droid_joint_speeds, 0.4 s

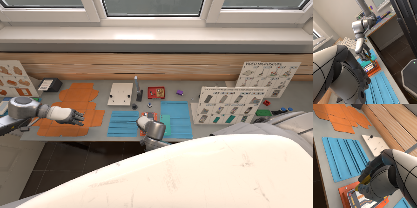R joints -7 15 -57 116 -18 -68 37, 365 -9 112, 0 3 -100, 92 38 1, 4, tips 17 42 133, 26 62 135, 7 63 134, -11 36 73. L joints 42 73 -79 86 -35 64 60, 451 303 240, -9 -29 -95, 30 91 -30, 0, tips 23 -48 87, 19 -50 134, 6 -47 80, -11 -44 71. Torso joints 919. Base. Head -18 60. Camera 116 -17 838, 47 -16 -87, -31 -95 0

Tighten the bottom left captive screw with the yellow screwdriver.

[-0.04, -0.06, 0.01, -0.03, -0.12, -0.03, 0.08, 1.00, 0.000, 0.000, 0.000, 0.000, 0.000, 0.000, 0.000, 0.000, 0.000, 0.000, 0.000, 0.000, 0.00, 0.00, 0.00, 0.00, 0.00, 0.00, 0.00, 1.00, 0.000, 0.000, 0.000, 0.000, 0.000, 0.000, 0.000, 0.000, 0.000, 0.000, 0.000, 0.000, 0.000, 0.000, 0.000, 0.000, 0.00, 0.00]
